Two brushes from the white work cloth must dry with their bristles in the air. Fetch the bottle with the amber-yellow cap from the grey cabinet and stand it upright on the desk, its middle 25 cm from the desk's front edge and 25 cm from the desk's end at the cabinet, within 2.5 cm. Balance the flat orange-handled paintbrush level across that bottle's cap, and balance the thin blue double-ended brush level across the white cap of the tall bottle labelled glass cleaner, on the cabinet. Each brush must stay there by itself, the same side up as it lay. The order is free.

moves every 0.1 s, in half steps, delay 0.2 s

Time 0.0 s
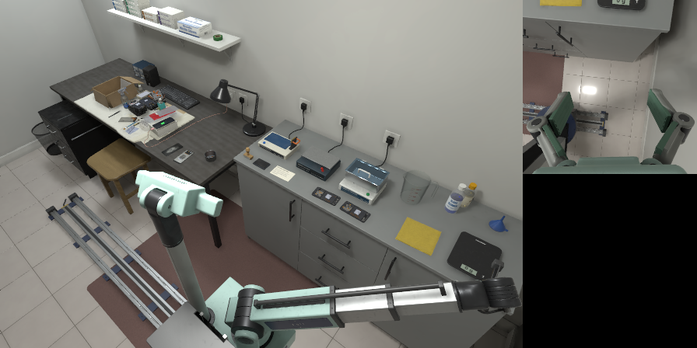C543 R664757377521589541586503449096e629718356

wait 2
R498500501 B500499500
R496500502 B500498500
R496500504 B500497500
R494500505 B500497500
R492500506 B500496500
R490500507 B500495500
R488500508 B500494500
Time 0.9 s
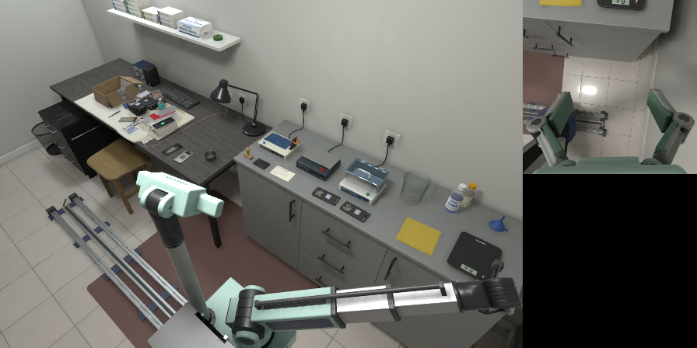C543 R664757376521589541586503449096e629718356

R486500512 B500493500
R484500513 B500492500
R483500515 B500491500
R481500516 B500491500
R480500517 B500490500
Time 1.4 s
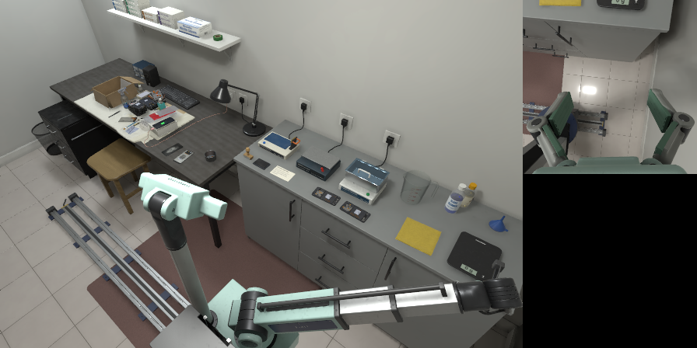C543 R664757376521589541586503449096e630718355

R478500518 B500489500
R478500518 B501489500
R476500519 B501488500
R475500522 B500487500
R472500521 B499487500
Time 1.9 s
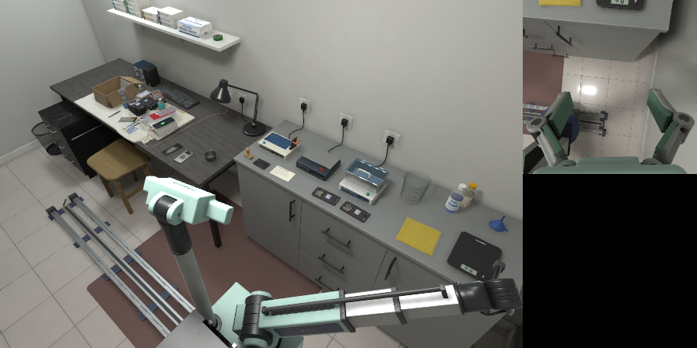C543 R665757376521589541586503449096e630718355

R471500523 B500486500
R470500524 B501486500
R472502525 B500485500
R468500525 B500485500
R466500526 B500484500
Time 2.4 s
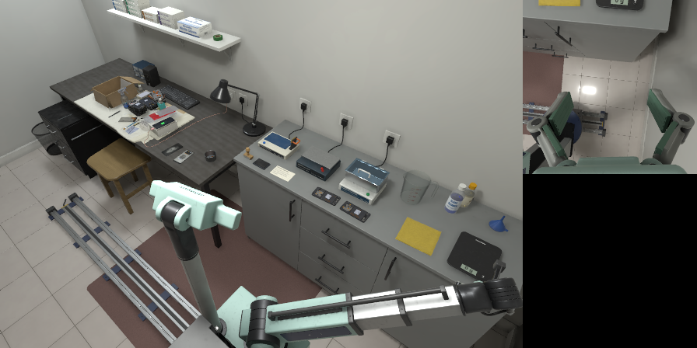C543 R665757376522589541586503449096e630718354

R468502530 B500484500
R464498527 B500483500
R466500531 B500483500
R465500529 B501483500
R465500529 B501483500
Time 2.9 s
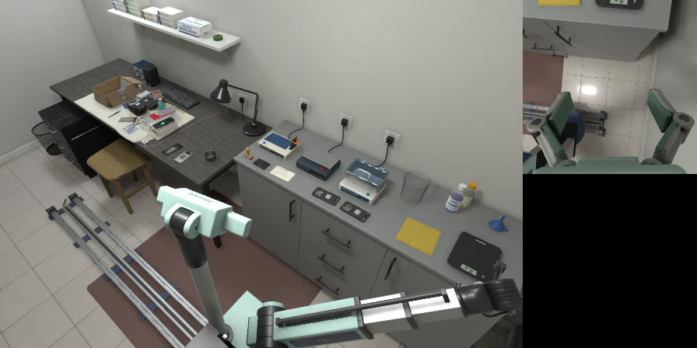C543 R665757375522589541586503449096e631719353

R463500530 B500483500
R463500528 B500482500
R462500531 B500482500
R464500531 B500482500
R463498528 B500482500
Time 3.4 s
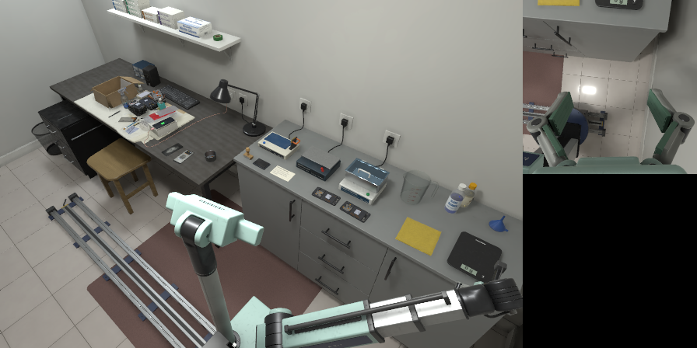C543 R665757375522589541586503449096e631719352

R464500531 B500482500
R463500530 B500482500
R463502530 B500483500
R463500530 B501483500
R463500530 B501483500
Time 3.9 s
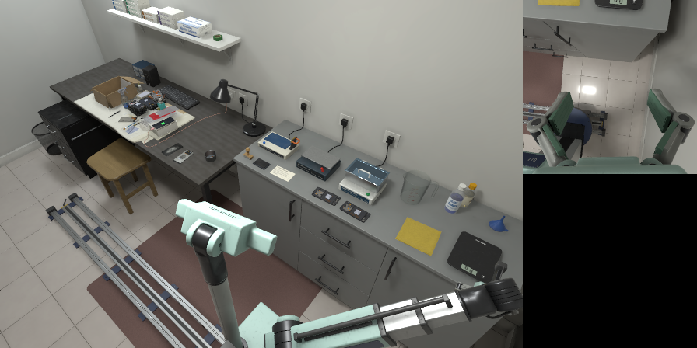C543 R666757375522589541586503449096e632720351

R465500529 B500483500
R464500527 B500483500
R465500529 B500483500
R467500528 B500484500
R466500526 B500485500
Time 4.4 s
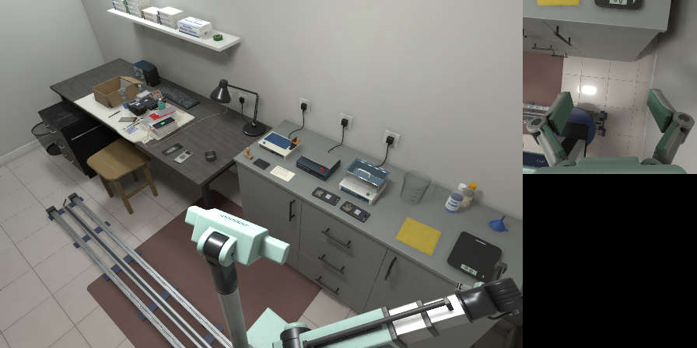C543 R666757375522589541586503449096e632720350

R469500527 B500485500
R468500525 B500485500
R470500524 B500486500
R472500523 B500487500
R472500523 B500487500
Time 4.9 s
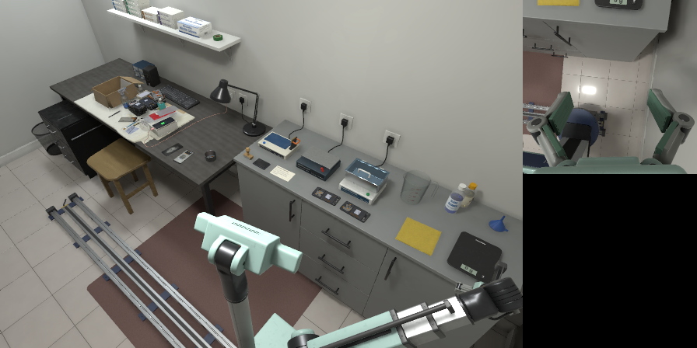C543 R666757375522589541586503449096e633720349

R475500522 B500487500
R476500519 B501488500
R476500519 B501489500
R479502520 B500490500
R479500515 B499490500
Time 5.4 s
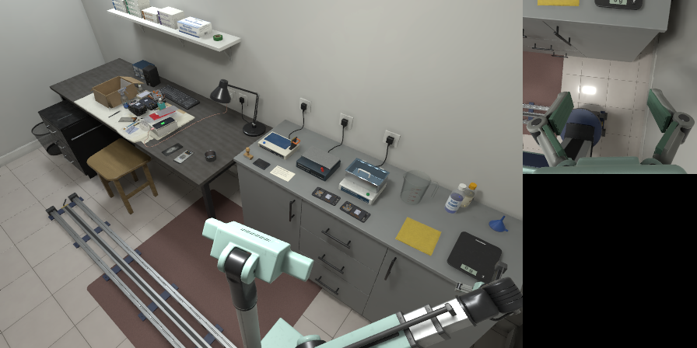C543 R666757375522589541586503449096e633721348

R481500516 B500491500
R482500514 B501492500
R483500515 B500493500
R484500513 B500494500
R487500509 B500494500
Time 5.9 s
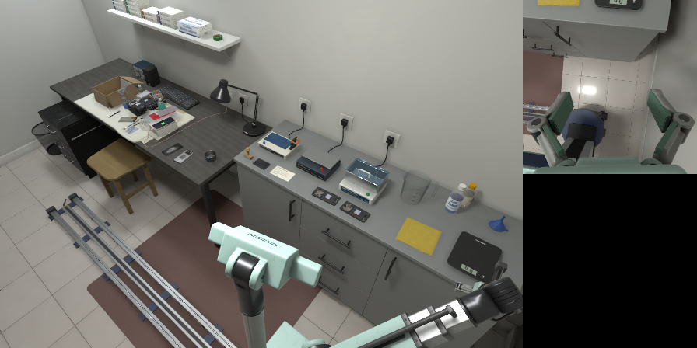C543 R666757375521589541586503449096e633721347

R490500512 B500495500
R491498505 B500496500
R493500508 B500497500
hold
hold
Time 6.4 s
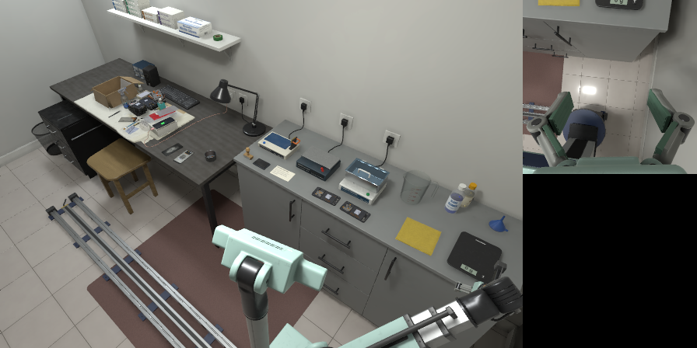C543 R665757375521589541586503449096e633721347

hold
R498500501
hold
hold
hold
R502502504500500500462
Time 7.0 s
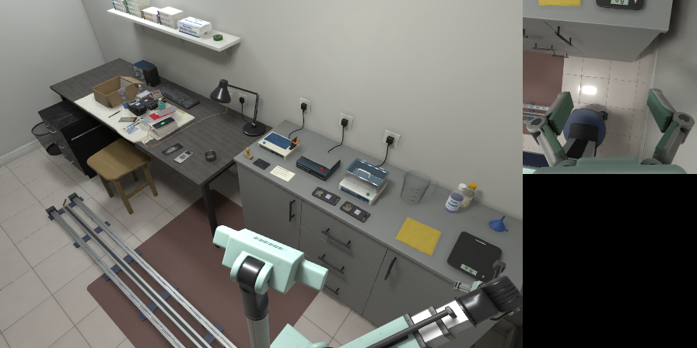C543 R665757376521589541586503449096e633721347

R516506523504494498500
R532512549506488495500
R551518579509482491500
R564524600512478489500
R573528613514476488500
R577530620514476488500
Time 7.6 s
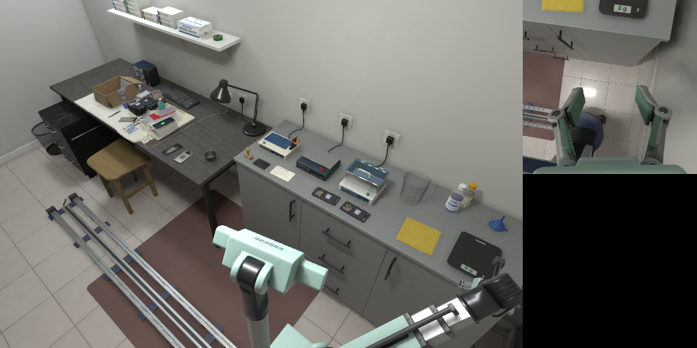C543 R668759382521587544588502453058e636723351

R578530622517476489500
R578530624517476489500
R578530624518476491500
R578530624518478491500
R578530624519478493500
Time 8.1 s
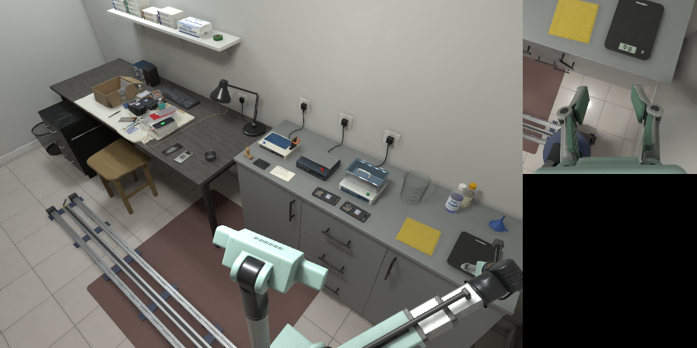C543 R683764404519581556595500468058e651730365

R578528624520480495500
R579528626520480495500
R579530626518482495500
R580530623519482497500
R580530623519482497500
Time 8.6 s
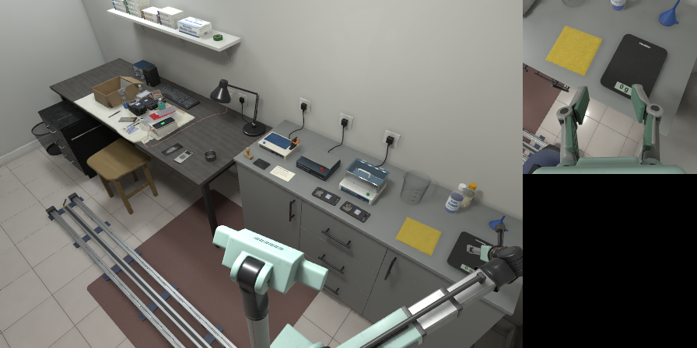C543 R697770426514574566598498481058e669737381

R579530621520482499500
R578530622520484499500
R578530622521484501500
R577530625519484502500
R580530623519484502500
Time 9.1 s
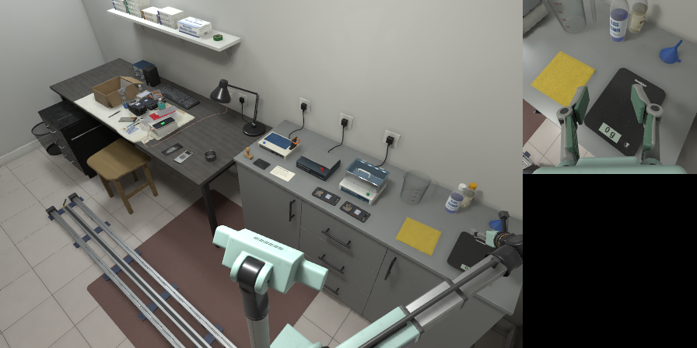C543 R714776453505564577600498495058e689746398

R578530622519482502500
R578530622519482502500
R578530622520482503500
R578530622520484503500
R578530622520484503500
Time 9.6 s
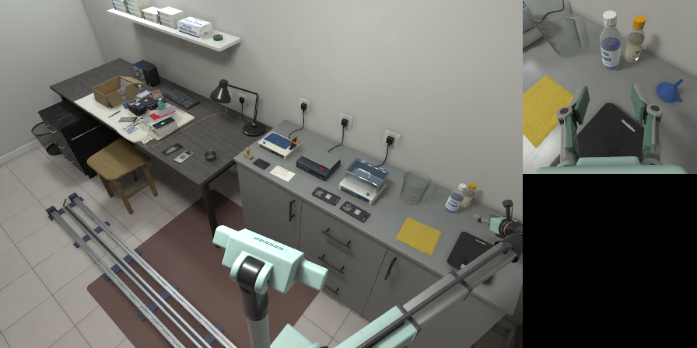C543 R729782477495554584600499506058e710755417

R575528617517484503500
R569526611517484503500
R560522593514486502500
R549518574513488503500
R531512547
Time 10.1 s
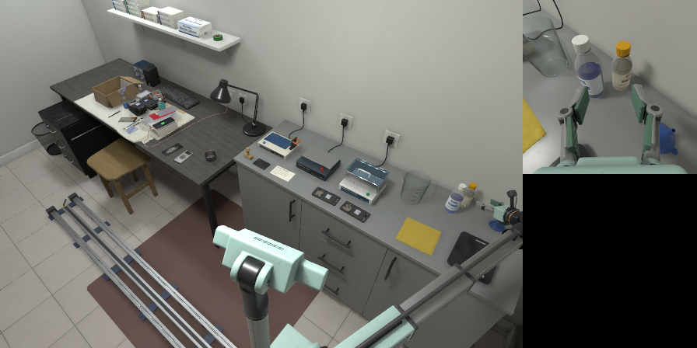C543 R744787500484543589598500518058e731766437

R515506526
hold
hold
hold
hold
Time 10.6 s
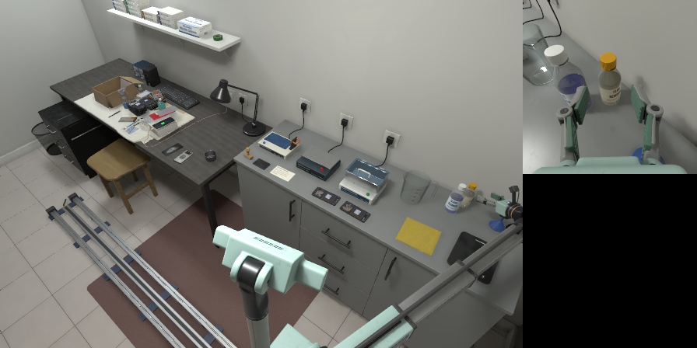C543 R750790510479538590597500523058e741770445

R497514513
R493530526
R489548541497502499500
R485558550
R484560557497504499500
R485558559
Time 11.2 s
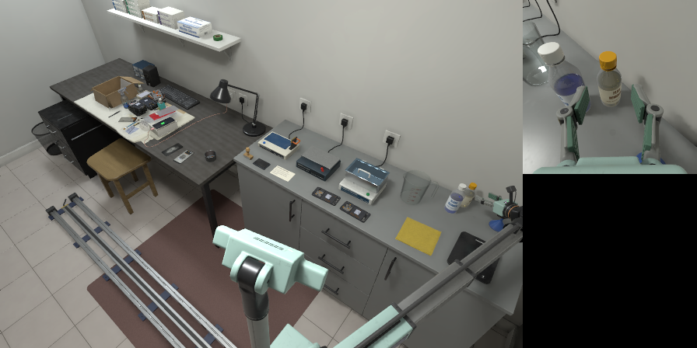C543 R749793513479538590597500523058e740773448

R486550561
R485542559
R488532551
R489522541
R494512528
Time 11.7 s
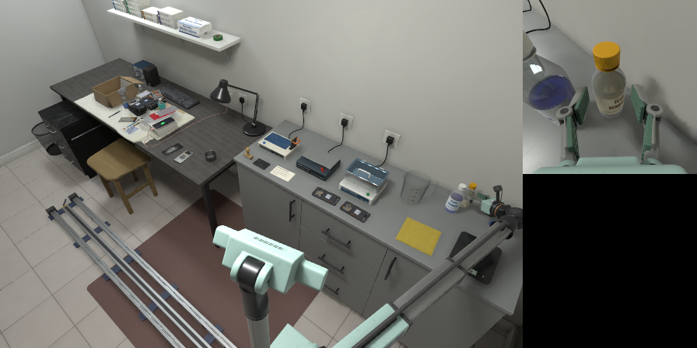C543 R746803523481539590598500521058e737782459

hold
hold
hold
hold
R500500500500500500486
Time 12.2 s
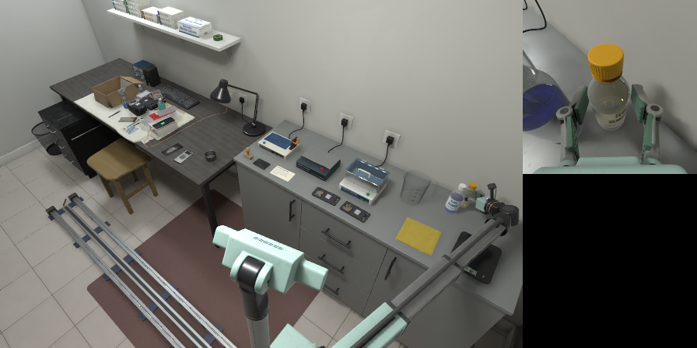C543 R745807530481539590598500521058e736785464

hold
hold
hold
hold
R500500500500500500493
R500500500500500500504
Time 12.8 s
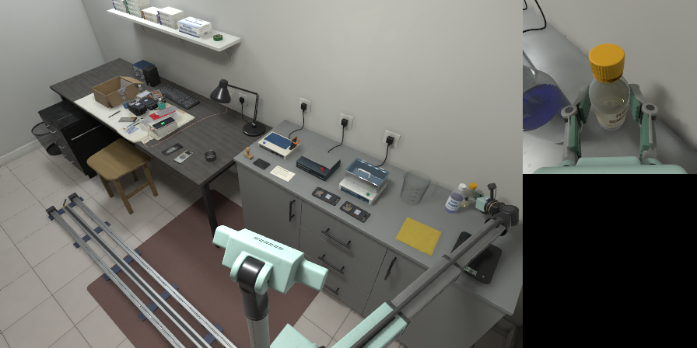C543 R745807530481539590598500521050e736785464

hold
hold
hold
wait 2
R501478493
R503456480
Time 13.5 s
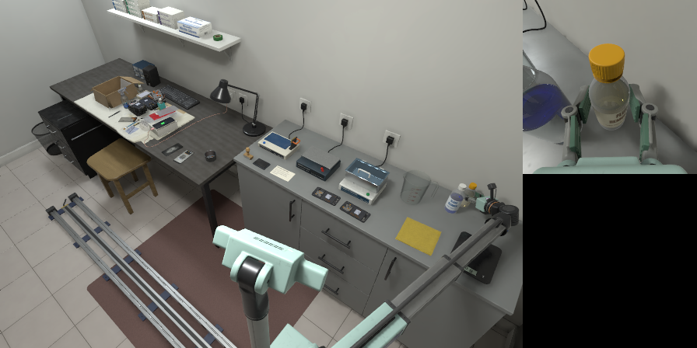C543 R745807530481539590598500521050e736785464

R510436450
R516432420499502498500
R521438391500504500500
R521446373500506500500
R510452360500508500500
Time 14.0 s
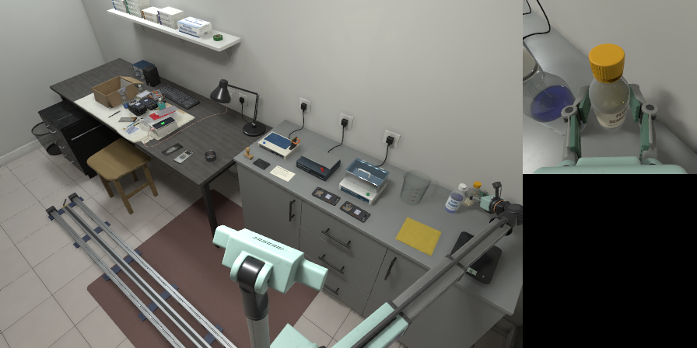C543 R746799524481539590598500521050e736778459

R491458359500510500500
R468466362500514500500
R449474364500516500500
R432480371500520500500
R421486374500520500500
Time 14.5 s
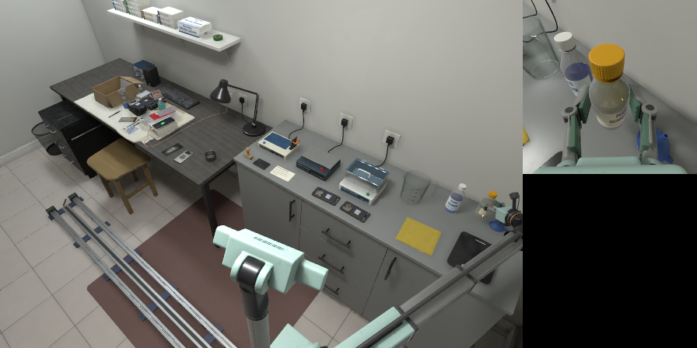C543 R747790498486539591599500515050e733770434

R414488378500522500500
R410490380500522500500
R410490380500522500500
R410490380500522500500
R410490380500522500500
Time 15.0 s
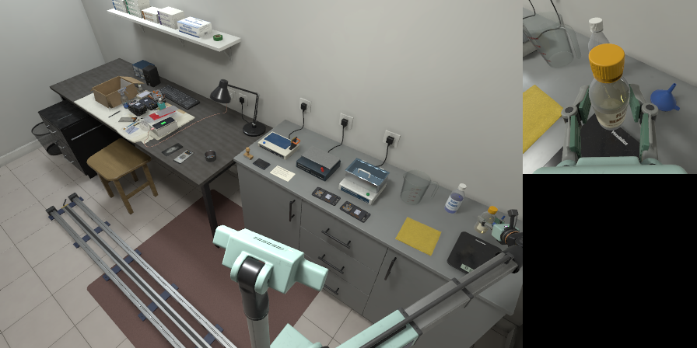C543 R732787474499539592600500501050e711767410

R410490380500522500500
R410490380500522500500
R410490380500520500500
R410490380500520500500
R410490380500522500500
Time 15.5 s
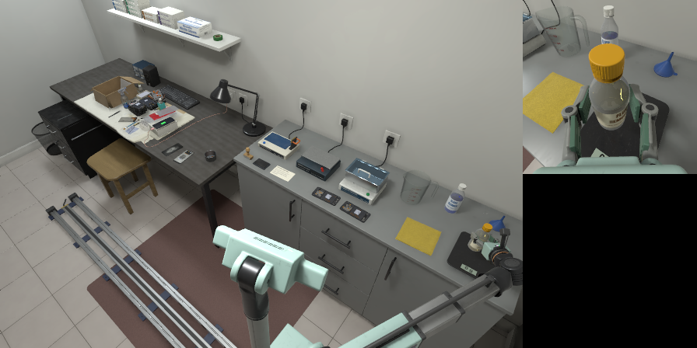C543 R715785450513539591599500486050e685766388

R413490385500522500500
R418492391500520500500
R431492407500516500500
R444494425500514500500
R465496453
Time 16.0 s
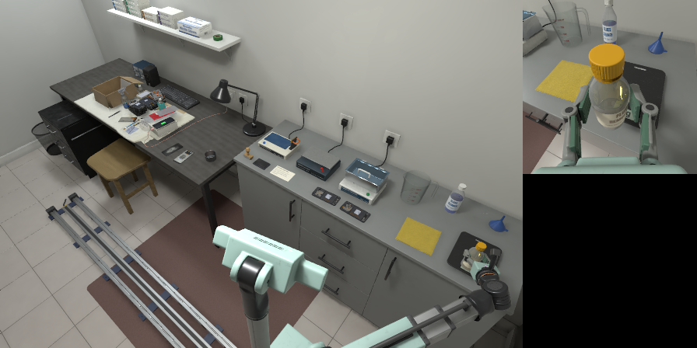C543 R698784427526539588596500472050e660765368

R481498476
hold
hold
hold
hold
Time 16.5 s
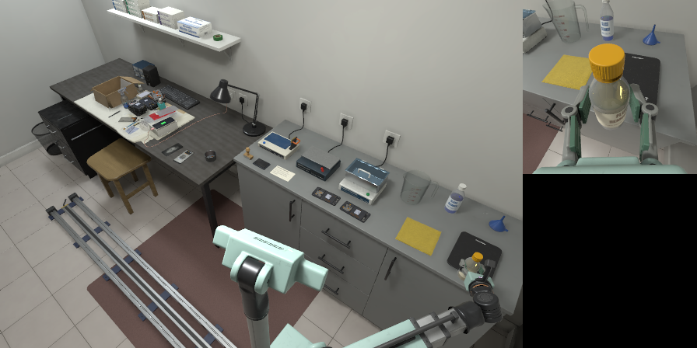C543 R690783417531540586594500466050e649765360

B500501500
B500505500
B500511500
B500517500
B500523500
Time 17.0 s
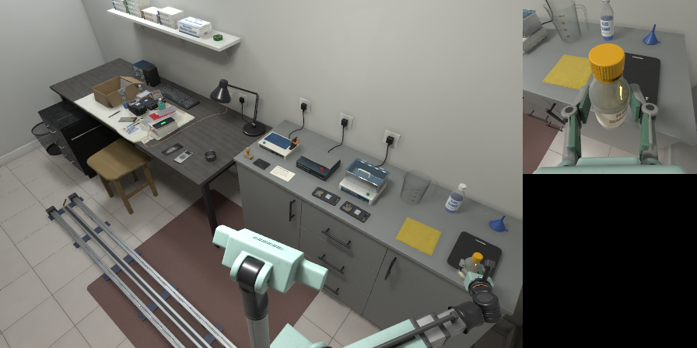C543 R690783417531540586594500466050e649765361

B499528500
B499534500
B500539500
B500544500
B499548500
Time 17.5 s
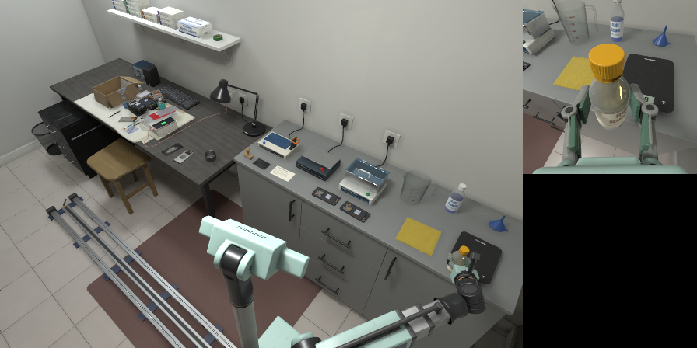C543 R680783425531539586594500466050e639765369

B499552500
B500556500
B500561500
B499564500
R497498499 B499567500
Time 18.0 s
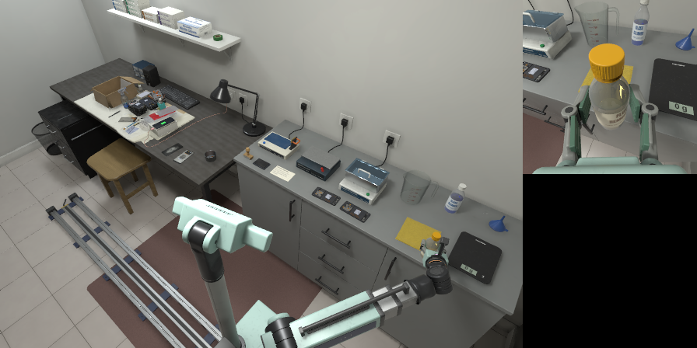C543 R660783442531540586594500466050e618765386

B499569500
B499571500
B499573500
B499575500
B500576500
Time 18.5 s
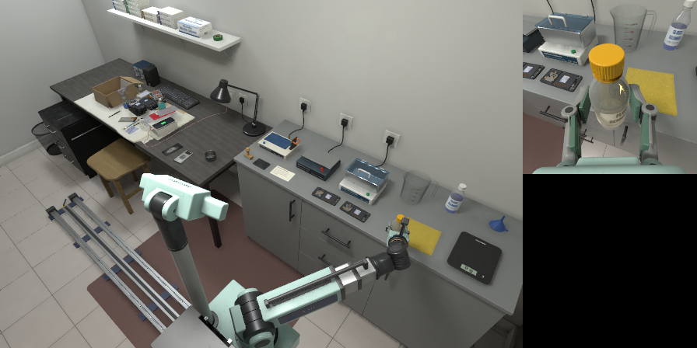C543 R631783465531540586594500466050e590765408

B500575500
B499575500
B499575500
B499574500
B499573500
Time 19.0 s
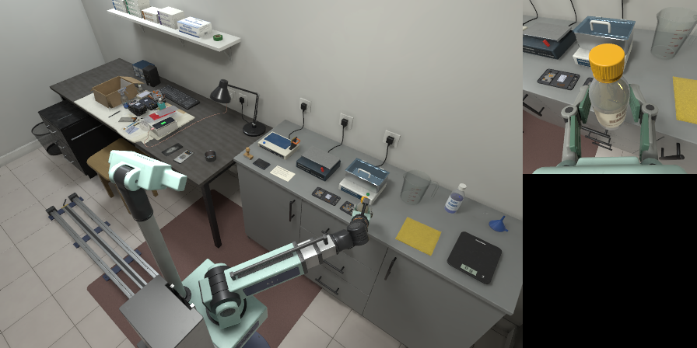C543 R601783490531540586594500466050e559765434

B499571500
B499568500
B499565500
B500562500
B500559500
